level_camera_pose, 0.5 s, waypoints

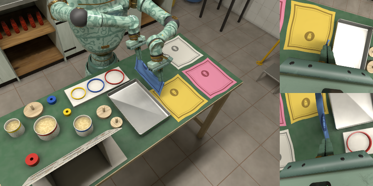R 42 920 970, 25 91 -33, -80 0 -60, 2. L 162 921 803, 24 91 -35, -81 -1 -58, 2. Base. Camera 1905, 4 80 60, 100 -5 0
R511730492525591467420500440002 L540730451524591465419499442002 B500500500

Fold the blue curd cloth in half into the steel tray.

R511730493525591466420500440001 L541730451524591465419499442001 B550477500
